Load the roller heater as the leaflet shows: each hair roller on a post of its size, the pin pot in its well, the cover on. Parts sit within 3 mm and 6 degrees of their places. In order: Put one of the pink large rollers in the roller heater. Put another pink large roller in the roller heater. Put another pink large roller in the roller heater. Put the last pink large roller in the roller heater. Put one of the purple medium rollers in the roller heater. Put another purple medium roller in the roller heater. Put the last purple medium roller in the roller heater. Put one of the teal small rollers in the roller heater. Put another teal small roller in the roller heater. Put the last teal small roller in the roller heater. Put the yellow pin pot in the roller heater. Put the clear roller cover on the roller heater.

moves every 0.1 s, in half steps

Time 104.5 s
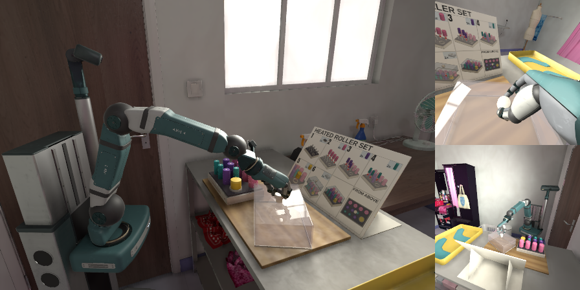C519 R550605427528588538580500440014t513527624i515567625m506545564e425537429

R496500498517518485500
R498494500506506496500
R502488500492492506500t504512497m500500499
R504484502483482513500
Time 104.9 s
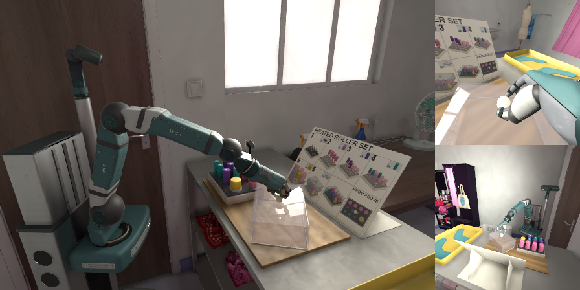C519 R550604427534585540577500436014t514527624i515567625m506545563e423537429

R504484502481480515500
R502482504483480513500
R502482502485482511500
R500488502490488507500
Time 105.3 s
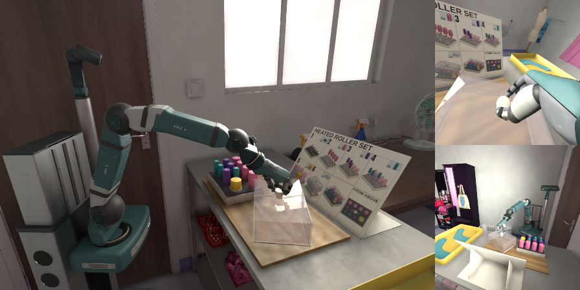C519 R550601427520592533585500447014t516527624i515567625m506545563e426538429

hold
hold
hold
R500474500
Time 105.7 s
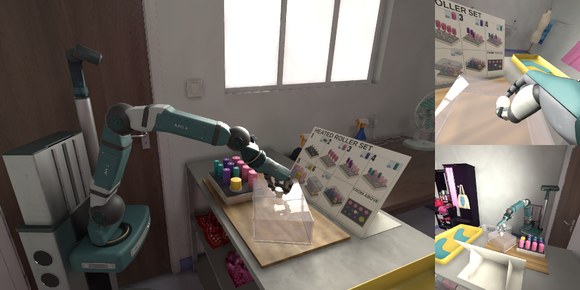C519 R550601427518593532586500449014t516527624i515567625m506545563e427538429

R500446500
R498418502
R496406506500498500500
R495394512
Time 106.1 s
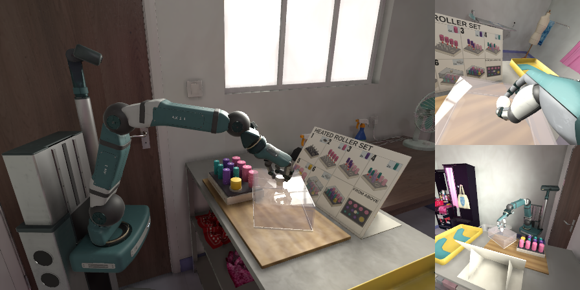C519 R550586427518593532586500449014t516527624i515567625m506545563e425537429

R489388521500496500500
R480392537500492500500
R471406556500490500500
R462428576500486500500t500512497
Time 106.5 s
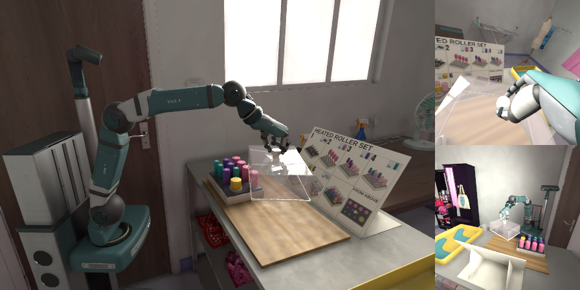C519 R546565434517593532588500453014t516527624i515567625m506545563e423537431

R455450590500482500500
R449470601500480500500
R447486605500478500500
R447498607500478500500
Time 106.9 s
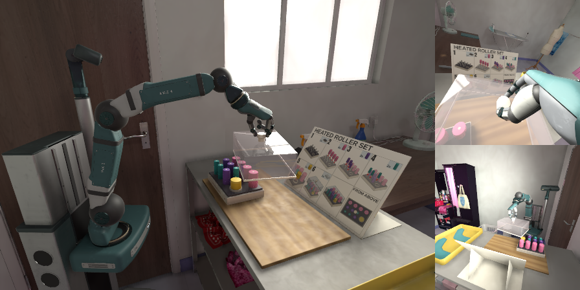C519 R536558453513593534594500466014t515527624i515567625m506545563e416535433

R447504607500476500500
R445512607500476500500
R447522607502476500500
R449534603502476502500
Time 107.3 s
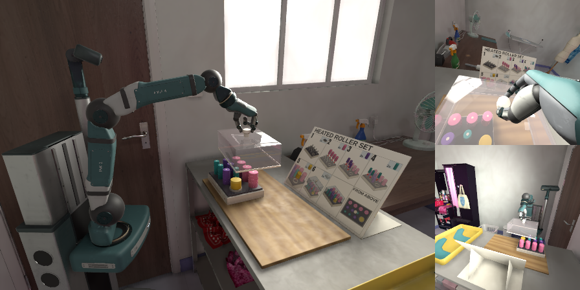C519 R526560474507593536598499482014t515527624i515567625m506545563e410534434

R451550597500478502500
R460572580500482500500
R469588560502486500500
R480594539
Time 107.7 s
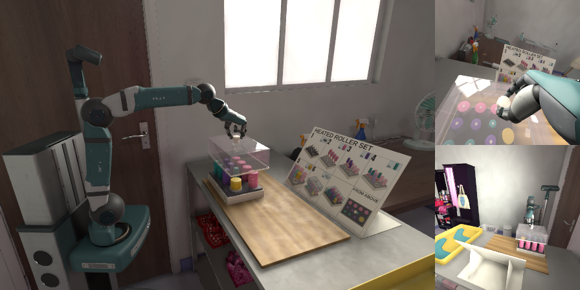C519 R518574489502593536600500495014t515527624i515567625m506545563e406534434

R489586523500496500500
R495568510500498500500
R496550504
R498528500
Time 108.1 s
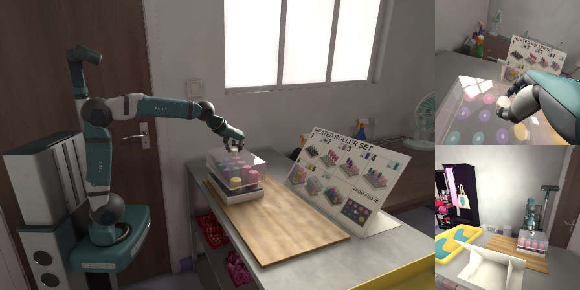C519 R516589492501593537600500497014t515527624i515567625m506545563e406534434

hold
hold
hold
R500500498
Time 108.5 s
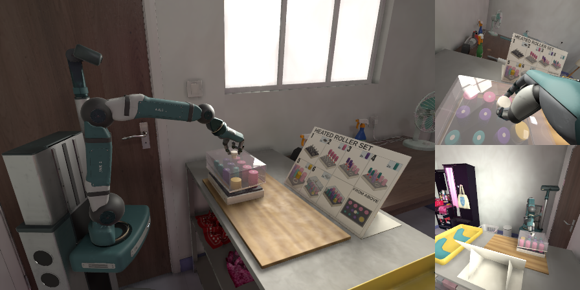C519 R516590492501593537600500497014t515527624i515567625m506545563e406534434

R500504494502504502500
R498506492504506502500
R497506490506508502500
R497508490504508502500
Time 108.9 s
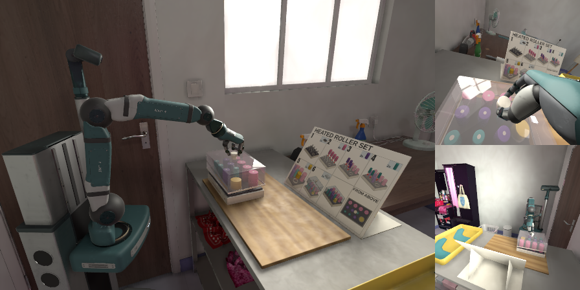C519 R516591491502592539600501493014t515527624i515567625m506545563e406534434

R499508490504508502500
R500508494
R498510496
R496510498500502500500
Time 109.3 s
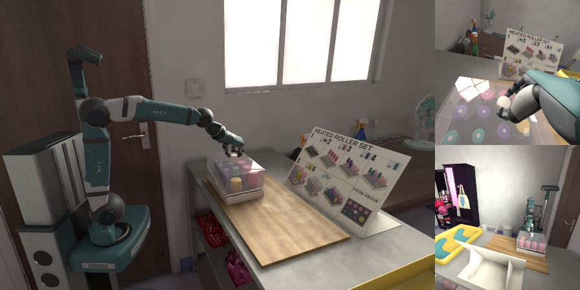C519 R516593490502591541599502490014t515527624i515567625m506545563e405534434

R496510498
R498510498
R498510498500500500500
R500508502
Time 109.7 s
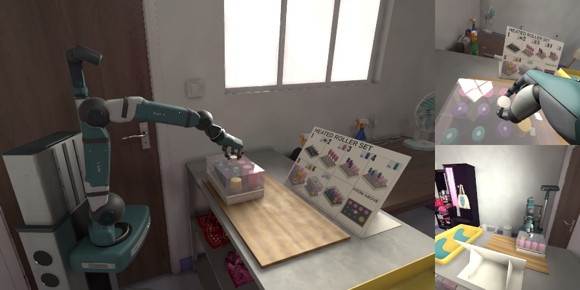C519 R515595490503591541599502489014t514527624i515567625m506545563e405534433

R502504508
R505504512500498502500
R505506514
R503506514
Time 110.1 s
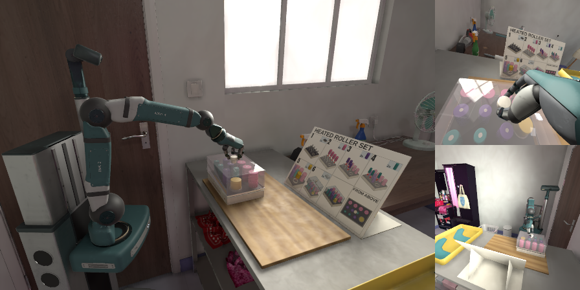C519 R516595491502591541599502490014t514527624i515567625m506545563e406534434

R503506514500498500500
R502506508
R500504500
R498504496
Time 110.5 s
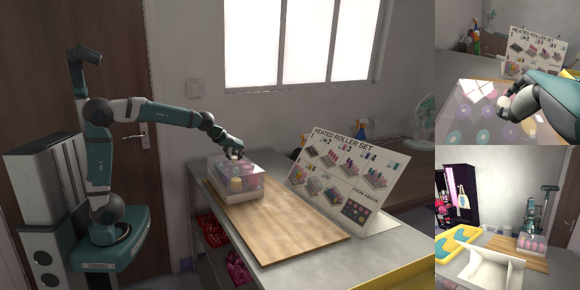C519 R516597493501591541600502491014t514527624i515567625m506545563e407534435

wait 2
R500500500t502512497i502489497
R500502500t501506499i501495499
Rt500499500i500501500
Rt500498500i500503500
Rt500497500
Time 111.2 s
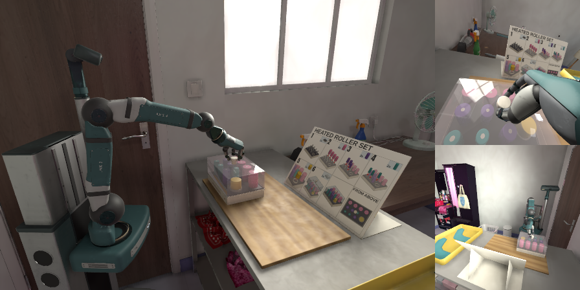C519 R516597492502591541600502491017t515525624i516569625m506545563e407534435

Ri500502500
Rt500499500
R498486500t500488500i500512500m500499504
R496466498t500488500m500499506
R488440495t500489500i499510500
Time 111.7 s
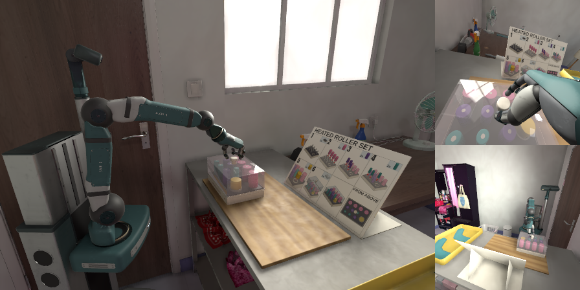C519 R516596492502591541600502491026t515519624i515576625m506544564e406534434

R477420487m500500506
R463416480500498498500i500502500m500500506
R451424473
R451444473500500498500
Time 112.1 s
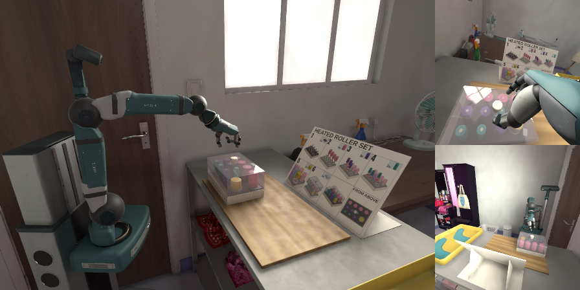C519 R509579489503591541600501491037t515511624i515583625m506543573e397534430

R459462478500500498500m500500501
R473482487
R488492495
hold
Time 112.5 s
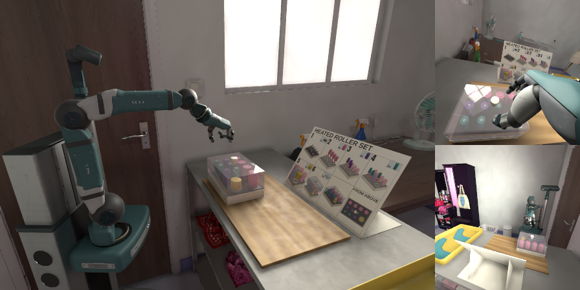C519 R503574485504591541600500491038t515511624i515583625m506543574e391534428

hold
hold
hold
hold
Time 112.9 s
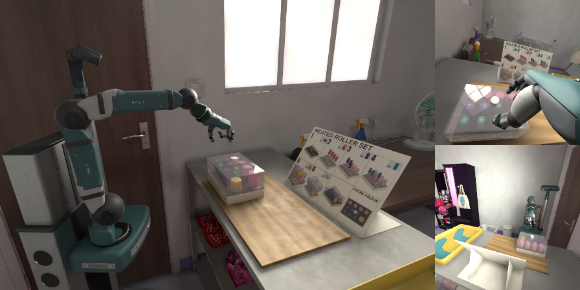C519 R503574485503591541600500491038t515511624i515583625m506543574e391534428

hold
hold
hold
hold
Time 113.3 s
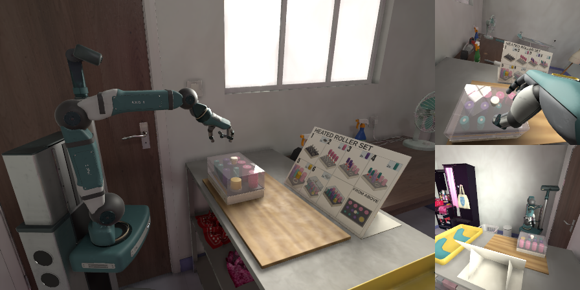C519 R503574485503591541600500491038t515511624i515583625m506543574e391534428

done
